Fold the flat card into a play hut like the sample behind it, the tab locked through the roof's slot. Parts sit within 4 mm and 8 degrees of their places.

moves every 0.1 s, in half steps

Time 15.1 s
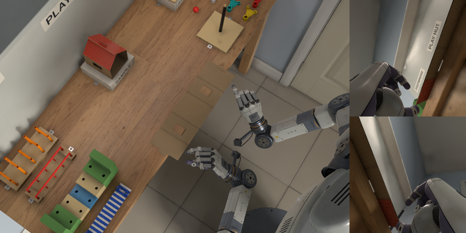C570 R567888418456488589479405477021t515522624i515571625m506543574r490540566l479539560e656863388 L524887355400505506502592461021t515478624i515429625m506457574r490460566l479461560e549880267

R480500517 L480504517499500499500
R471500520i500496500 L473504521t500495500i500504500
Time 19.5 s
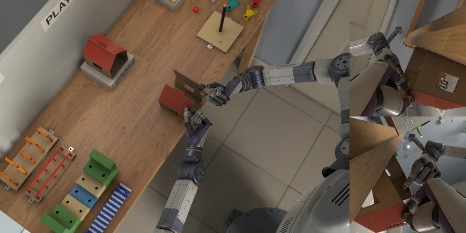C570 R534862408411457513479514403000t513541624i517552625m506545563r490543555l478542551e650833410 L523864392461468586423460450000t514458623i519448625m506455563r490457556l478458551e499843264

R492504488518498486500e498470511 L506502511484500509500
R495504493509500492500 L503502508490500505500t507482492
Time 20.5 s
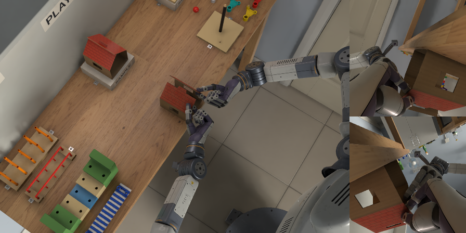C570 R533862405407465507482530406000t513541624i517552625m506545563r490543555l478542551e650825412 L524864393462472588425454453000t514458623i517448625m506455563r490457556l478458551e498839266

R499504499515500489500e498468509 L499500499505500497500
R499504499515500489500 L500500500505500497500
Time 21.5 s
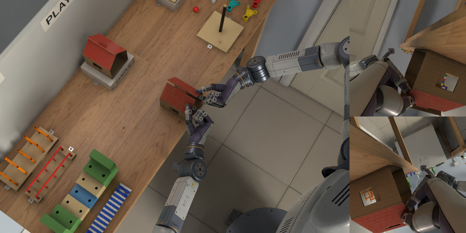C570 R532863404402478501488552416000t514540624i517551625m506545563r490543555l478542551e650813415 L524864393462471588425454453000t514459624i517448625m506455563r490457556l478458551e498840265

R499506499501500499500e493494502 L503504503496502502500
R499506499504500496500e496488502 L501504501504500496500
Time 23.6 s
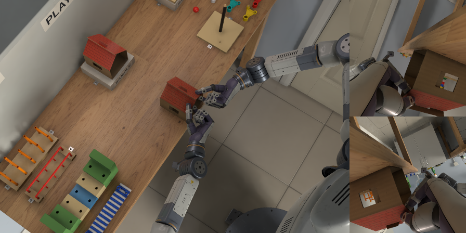C570 R532864404402478500488552415000t515541624i517552625m506545563r490543555l478542551e647811415 L525864393463474589426451455000t515459624i517448625m506455563r490457556l478458551e497838267

R496502496i503482492 L496502496504500498500
R496502496503500497500
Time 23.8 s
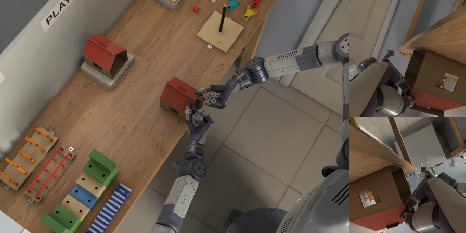C570 R531864403403478500488552415000t515541624i518552625m506545563r490543555l478542551e647811415 L524864393463473589426452454000t515459624i517448625m506455563r490457556l478458551e498839266

R497502497504500496500
R499502499504500496500i502481491 L501502501497500500500
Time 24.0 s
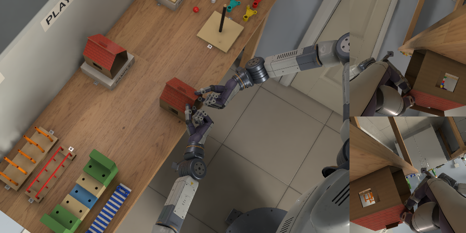C570 R531864403402479500489554416000t516541624i519552625m506545563r490543555l478542551e647810416 L524864393463473589426452454000t515459624i517448625m506455563r490457556l478458551e498840265

R499504499503500497500
hold
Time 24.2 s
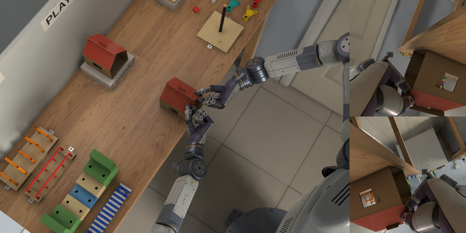C570 R531864403402480500489555417000t515541624i517551625m506545563r490543555l478542551e647810416 L524864393463473589426451454000t515459624i517448625m506455563r490457556l478458551e497838266

R499502499500500500500t510521490i503483492
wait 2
Rt505511496i500491496 L503502500t506490497i501508497
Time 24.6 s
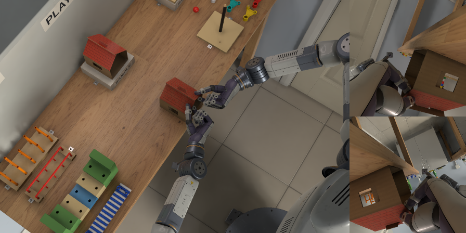C570 R531864403402480500489555417000t516541624i519551625m506545563r490543555l478542551e647810416 L524864393463473589426451454000t515459624i517448625m506455563r490457556l478458551e497838266

R501504499t499500500i499499499 Lt499500500i500501500
Rt499498500i499502500 L504502498t500502500i500498500
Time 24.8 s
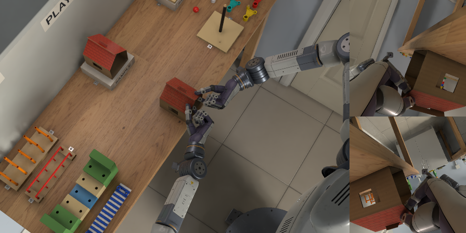C570 R531864403402480500489555417000t514539624i518552625m506545563r490543555l478542551e647810415 L524864393463474589426451454000t514461624i517447625m506455563r490457556l478458551e497838266

R505502497t500496500i499504500 L505500497t501503500i500496500
R515498489t501491500i498512500m500499503r500499502l500499501 L514498491t502510500i499488500m500500502r500501502l500501501
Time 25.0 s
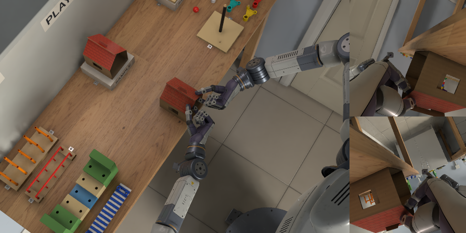C570 R532864402402480500489555417000t514536624i518554625m506545563r490543555l478542551e648810415 L525864392463474589426451454000t514463624i517445625m506455563r490457556l478458551e497838266

R527498484t501482500i497518500m500499506r500496504l500500503 L523498480t501517499i498483500m500503504r500502506l501503503
R542494489493500505500t501486500m500500505r500499505l500499503 L526494465507500495500t500515500m500501507r500501504l501502505
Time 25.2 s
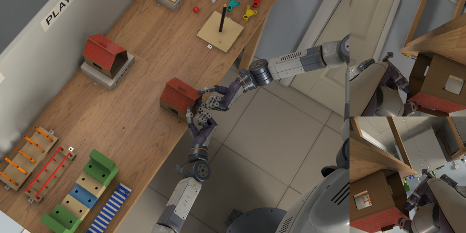C570 R535864401402480500489554417015t515526624i516566625m506544568r490541558l478541553e650810415 L528864390463473589426451454013t515474624i516434625m507457566r490459559l479461553e497838265

R554492497486500509500t500493500m500500502r500499503l501498506 L524492452516500491500t500508500m500500504r500501503e506542452
R558488507478500515500m500500502r500500506 L515490444523500486500m500499506r500501505l500500502
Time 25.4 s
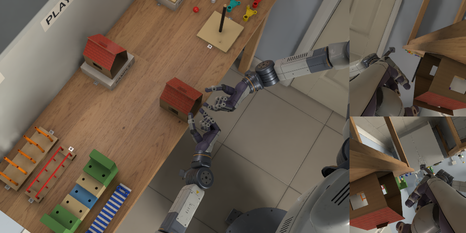C570 R540863401403477501487550415021t515522624i515571625m506544569r490541560l478540555e655810414 L530863386462471588424456452020t515478624i515430625m506457569r490459560l479461555e497841261

R557486514476500518500m500500502l500500503 L507486442526500483500m500500505l500500502
R555488520473500518500m500500502r500500504l500500502 L501486442527500482500t500499500m500500502r500500504
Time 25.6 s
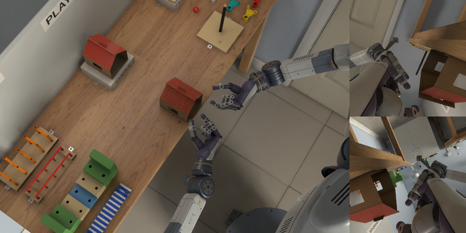C570 R547861403405470504484540410021t515522624i515571625m506544570r490540565l478540558e659811413 L530861378459464584421467448020t515478624i515429625m507457573r490460564l478461557e499848254

R551488518474500517500m500500502r500500502 L503488446526500483500m500500502l500500502
R538490515481500515500m500500502 L503490460522500487500
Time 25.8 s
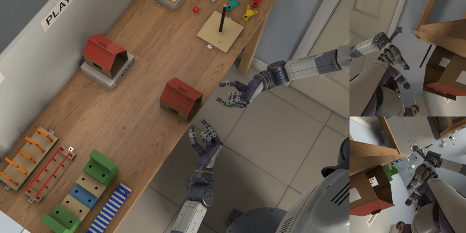C570 R552860404406465507482530406021t515522624i515572625m506544571r490540566l478540559e661811412 L531860373457459581420477445020t515478624i515429625m507457573r490460565l478461558e501852248

R525494511488500511500m500500502 L501494474515500492500l500500502
R512498505m500500502 L501498487
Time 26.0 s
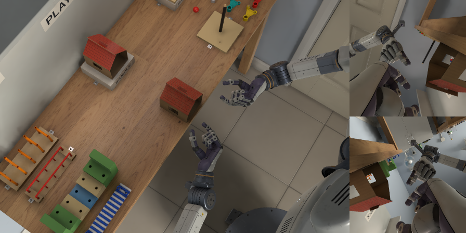C570 R554859405408463508481526405021t515522624i515572625m506544572r490540566l478539559e662812412 L531859371456457579419481445020t515478624i515429625m507457574r490460566l478461559e501853246

Rm500500502 Ll501500501
hold
hold
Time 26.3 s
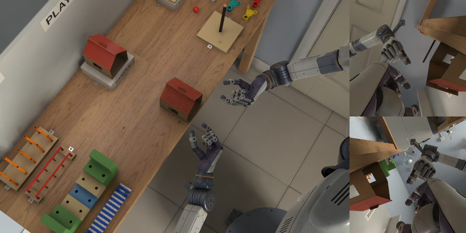C570 R555859405408463508481526405020t515522624i515572625m506543574r490540566l478539559e662812412 L531859370456457579419481444020t515478624i515429625m507457574r490460566l479461559e501853245

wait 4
R500500500499500501500l501500501
hold
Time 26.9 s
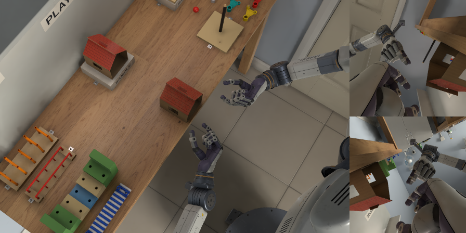C570 R555859405408462508481526405020t515522624i515572625m506543574r490540566l478539559e662812412 L531859370456457579419481444020t515478624i515429625m507457574r490460566l479461559e501853245

hold
hold
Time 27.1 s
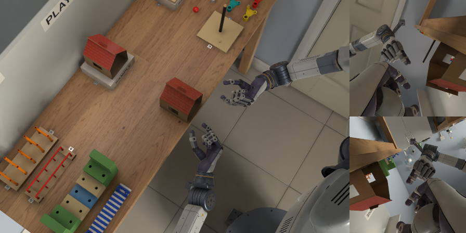C570 R555859406408462509481526405020t515522624i515572625m506543574r490540566l479539560e662812412 L531859370456457579419481444020t515478624i515429625m507457574r490460566l479461559e501853245

hold
hold
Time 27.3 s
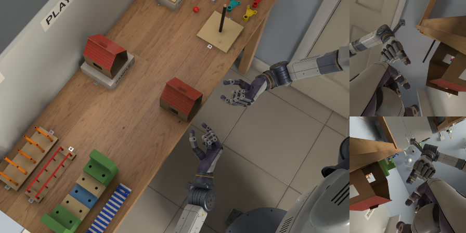C570 R555859405408462509481526405020t515522624i515572625m506543574r490540566l479539560e662812412 L531859370456457579419481444020t515478624i515429625m507457574r490460566l479461559e501853245

hold
hold
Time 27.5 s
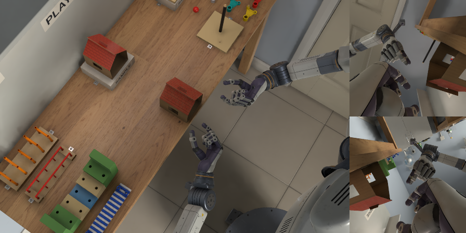C570 R555859405408462509481526405020t515522624i515572625m506543574r490540566l479539560e662812412 L531859370456457579419481444020t515478624i515429625m507457574r490460566l479461559e501853245

done
